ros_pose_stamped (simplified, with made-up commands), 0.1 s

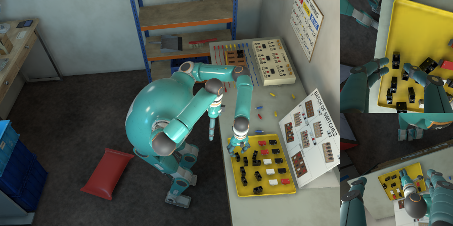R 320 -190 1153, 0 0 -100, 0 100 0, 126, tips 0 -75 146, 12 74 147, -12 74 147. L 432 -134 883, -1 0 -100, 89 46 -1, 32, tips 0 25 145, 12 -24 147, -12 -24 147. Base. Camera 484 -1022 2188, -28 62 -74, 95 28 -12
right_pose: {position: {x: 0.3195, y: -0.1900, z: 1.1532}, orientation: {x: 0.000, y: 1.000, z: 0.000, w: 0.000}}
right_gripper: {position: 0.1261}
right_thumb: {thumb_x: 0.0000, thumb_y: -0.0749, thumb_z: 0.1456}
right_index: {index_x: 0.0115, index_y: 0.0736, index_z: 0.1467}
right_middle: {middle_x: -0.0115, middle_y: 0.0736, middle_z: 0.1467}
left_pose: {position: {x: 0.4321, y: -0.1343, z: 0.8833}, orientation: {x: -0.521, y: -0.854, z: 0.004, w: 0.004}}
left_gripper: {position: 0.0316}
left_thumb: {thumb_x: 0.0000, thumb_y: 0.0249, thumb_z: 0.1455}
left_index: {index_x: 0.0115, index_y: -0.0239, index_z: 0.1465}
left_middle: {middle_x: -0.0115, middle_y: -0.0238, middle_z: 0.1465}
base: {forward: 0.0000, left: 0.0000, turn_left: 0.000}

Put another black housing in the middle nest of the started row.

left_pose: {position: {x: 0.4326, y: -0.1344, z: 0.8788}, orientation: {x: -0.521, y: -0.854, z: 0.004, w: 0.004}}
left_thumb: {thumb_x: 0.0000, thumb_y: 0.0243, thumb_z: 0.1454}
left_index: {index_x: 0.0115, index_y: -0.0235, index_z: 0.1464}
left_middle: {middle_x: -0.0115, middle_y: -0.0234, middle_z: 0.1464}
base: {forward: -0.0003, left: 0.0001, turn_left: 0.000}
